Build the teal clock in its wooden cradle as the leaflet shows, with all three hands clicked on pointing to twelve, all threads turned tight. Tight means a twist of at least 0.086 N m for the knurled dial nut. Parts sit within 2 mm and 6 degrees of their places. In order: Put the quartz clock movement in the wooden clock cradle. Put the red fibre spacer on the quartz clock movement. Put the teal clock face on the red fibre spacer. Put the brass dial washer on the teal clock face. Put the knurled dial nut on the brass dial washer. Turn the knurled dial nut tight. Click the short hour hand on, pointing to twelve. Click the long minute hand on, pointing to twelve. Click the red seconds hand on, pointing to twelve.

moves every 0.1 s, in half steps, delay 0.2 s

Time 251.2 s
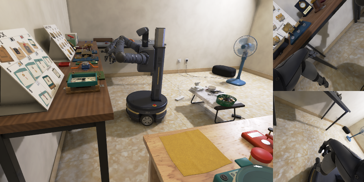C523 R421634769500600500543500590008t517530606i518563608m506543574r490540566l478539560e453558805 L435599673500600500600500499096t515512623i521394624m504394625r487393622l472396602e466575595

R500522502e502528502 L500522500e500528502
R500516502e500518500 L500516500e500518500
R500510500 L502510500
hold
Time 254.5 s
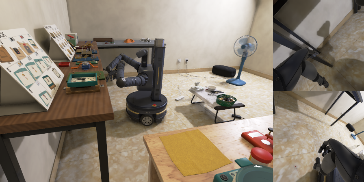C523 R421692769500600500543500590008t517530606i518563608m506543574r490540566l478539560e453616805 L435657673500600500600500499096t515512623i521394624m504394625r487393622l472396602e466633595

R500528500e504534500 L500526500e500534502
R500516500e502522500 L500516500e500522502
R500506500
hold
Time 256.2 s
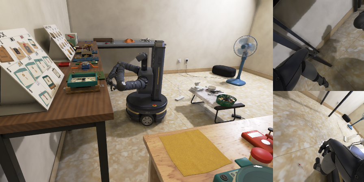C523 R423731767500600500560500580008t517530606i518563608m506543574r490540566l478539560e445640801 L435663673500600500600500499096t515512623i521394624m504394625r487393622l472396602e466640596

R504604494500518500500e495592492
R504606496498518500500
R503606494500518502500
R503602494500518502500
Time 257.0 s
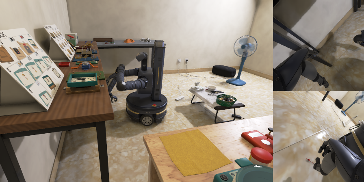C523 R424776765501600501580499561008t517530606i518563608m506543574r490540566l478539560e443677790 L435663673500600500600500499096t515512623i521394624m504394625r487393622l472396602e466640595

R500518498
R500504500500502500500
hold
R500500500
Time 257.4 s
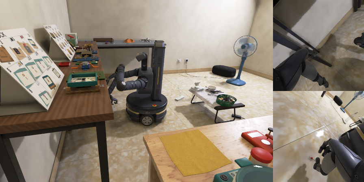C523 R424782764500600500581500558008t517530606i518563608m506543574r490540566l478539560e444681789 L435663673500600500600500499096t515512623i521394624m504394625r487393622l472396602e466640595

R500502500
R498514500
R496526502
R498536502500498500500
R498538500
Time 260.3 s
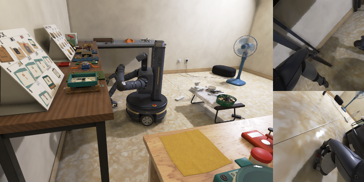C523 R424794765500600500581500559008t517531606i518563608m506543574r490540566l478539560e447692784 L435663673500600500600500499096t515512623i521394624m504394625r487393622l472396602e466640596

R507496507
R507500507
R507500507
R508500505
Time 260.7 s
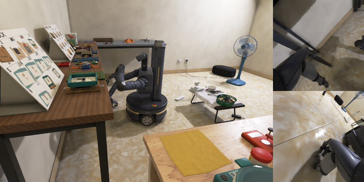C523 R425792766500600500581500559008t517531606i518563608m506543574r490540566l478539560e447691786 L435663673500600500600500499096t515512623i521394624m504394625r487393622l472396602e466640596

R508498505
R506492503
R502486502
R496482498
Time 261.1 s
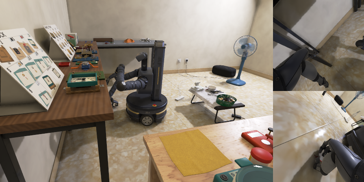C523 R427792767500600500581500559008t517531606i518563608m506543574r490540566l478539560e447690789 L435663673500600500600500499096t515512623i521394624m504394625r487393622l472396602e466640596

R491480493
R492486495
hold
hold
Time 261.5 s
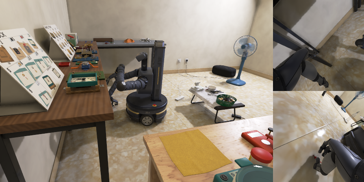C523 R425788766500600500581500559008t517531606i518563608m506543574r490540566l478539560e446688789 L435663673500600500600500499096t515512623i521394624m504394625r487393622l472396602e466640596

R505502484
R511506471
R511514467
R508522475
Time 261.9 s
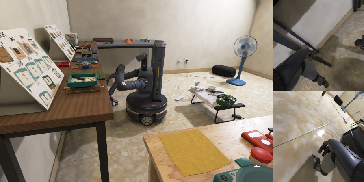C523 R426789763500600500581500559008t517531606i518563608m506543574r490540566l478539560e446688788 L435663673500600500600500499096t515512623i521394624m504394625r487393622l472396602e466640596

R505522484
R501518494
R492510495e507516493
R485502493e507514493
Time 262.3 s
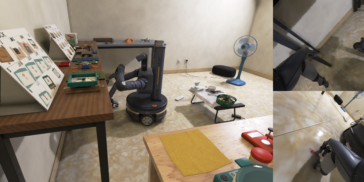C523 R428793759500600500581500559008t517531606i518563608m506543574r490540566l478539560e447692783 L435663673500600500600500499096t515512623i521394624m504394625r487393622l472396602e466640596

R483500492
R481500490
R481500490
R481500492
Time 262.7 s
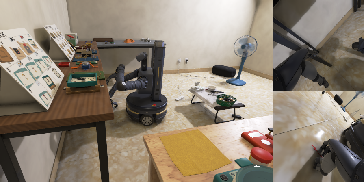C523 R424793757500600500581500559008t517531606i518563608m506543574r490540566l478539560e448695780 L435663673500600500600500499096t515512623i521394624m504394625r487393622l472396602e466640596

R481500490
R481500490
R481500490
R485500493
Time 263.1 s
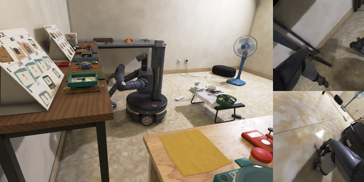C523 R420793756500600500581500559008t517531606i518563608m506543574r490540566l478539560e448695776 L435663673500600500600500499096t515512623i521394624m504394625r487393622l472396602e466640596

R498496498
R510492505500498502500
R509486507500492502500
R506480503500482500500
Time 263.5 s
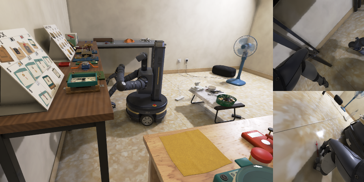C523 R419793755500600500581500559008t517531606i518563608m506543574r490540566l478539560e448696773 L435663673500600500600500499096t515512623i521394624m504394625r487393622l472396602e466640596

R500484502500472500500
R500490502500466500500
R502494504500464500500
R502496504500464500500e499494510
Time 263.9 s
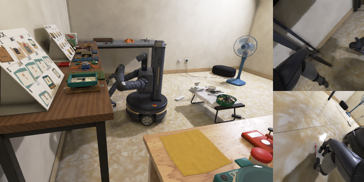C523 R420790756500600500568500573008t517531606i518563608m506543574r490540566l478539560e446691778 L435663673500600500600500499096t515512623i521394624m504394625r487393622l472396602e466640596

R504498504500464500500
R504496504500462500500e501498516
R503496506500462500500
R503498506500464500500e504502520
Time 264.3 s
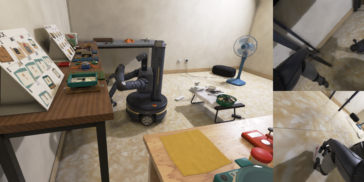C523 R420789756500600500549500587008t517531606i518563608m506543574r490540566l478539560e446690780 L435663673500600500600500499096t515512623i521394624m504394625r487393622l472396602e466640596

R503498506500464500500
R505498508500464500500
R503498510500462500500
R503498510500462500500
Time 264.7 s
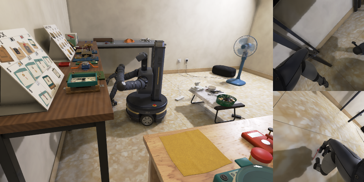C523 R421788758500600499519501598008t517531606i518563608m506543574r490540566l478539560e446689785 L435663673500600500600500499096t515512623i521394624m504394625r487393622l472396602e466640595

R505500510500464500500
R505500510500464500500
R505500508500464500500e506500525
R505500508502464500500e510502529
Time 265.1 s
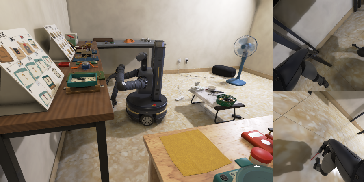C523 R422788760500600499495501600008t517531606i518563608m506543574r490540566l478539560e445686788 L435663673500600500600500499096t515512623i521394624m504394625r487393622l472396602e466640595

R505500508500462500500e508498527
R505500510500462500500
R505500510500464500500
R505500508500464500500e506494525
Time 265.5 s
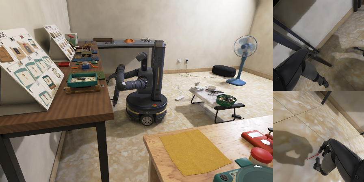C523 R423788762500600500467500594008t517531606i518563608m506543574r490540566l478539560e447686793 L435663673500600500600500499096t515512623i521394624m504394625r487393622l472396602e466640595

R503500508500464502500e513502533
R505500510500464502500
R505500508500462500500
R505500508500462500500
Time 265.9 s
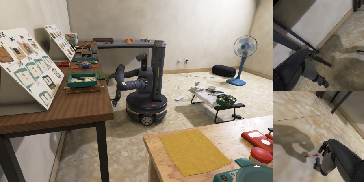C523 R424788764500600500440500580008t517531606i518563608m506543574r490540566l478539560e449684800 L435663673500600500600500499096t515512623i521394624m504394625r487393622l472396602e466640595

R505500508500464500500e511492531
R505500508500466500500e519500538
R504500504500478500500e514502525
hold
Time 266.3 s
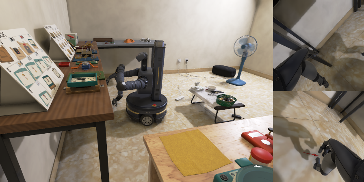C523 R425788766500600500420500561008t517531606i518563608m506543574r490540566l478539560e451682806 L435663673500600500600500499096t515512623i521394624m504394625r487393622l472396602e466640596

hold
hold
R492506501500488500500
R488514501500478500500e507504511
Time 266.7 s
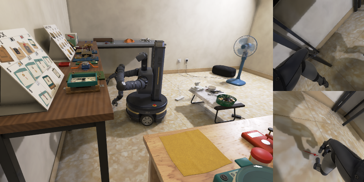C523 R425788766500600500418500558008t517531606i518563608m506543574r490540566l478539560e451682807 L435663673500600500600500499096t515512623i521394624m504394625r487393622l472396602e466640596

R488518499498480500500e513514513
R494520499498486500500e513518509
R496516502e508514503
R500512500
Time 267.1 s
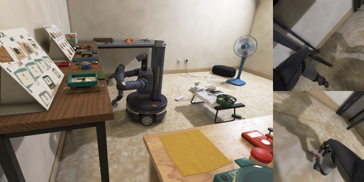C523 R423792766500600500411500546008t517531606i518563608m506543574r490540566l478539560e453685809 L435663673500600500600500499096t515512623i521394624m504394625r487393622l472396602e466640596

R500506498
hold
hold
hold
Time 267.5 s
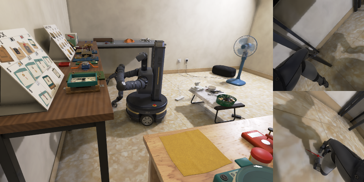C523 R423793766500600500411500545008t517531606i518563608m506543574r490540566l478539560e454686808 L435663673500600500600500499096t515512623i521394624m504394625r487393622l472396602e466640596

Rt500505500i500495500
hold
Ri501495500
Rt500502500i501495500
Ri501495500
Rt500501500i500495500
